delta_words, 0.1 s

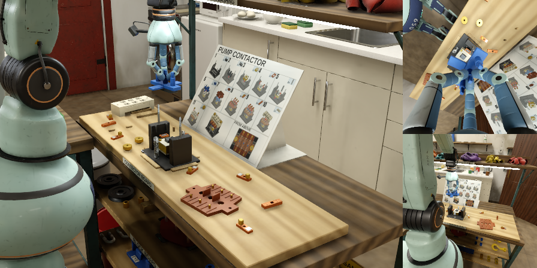R -97 334 1258, 0 100 1, 75 0 66, 7, tips 0 -12 145, 10 6 146, -9 5 146. Base. Camera 589, 0 37 93, 100 0 0

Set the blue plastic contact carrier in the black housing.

R right 9 down 28 near 29 tipnear 1 cw 8 open 15t500523485i470482474m529484476
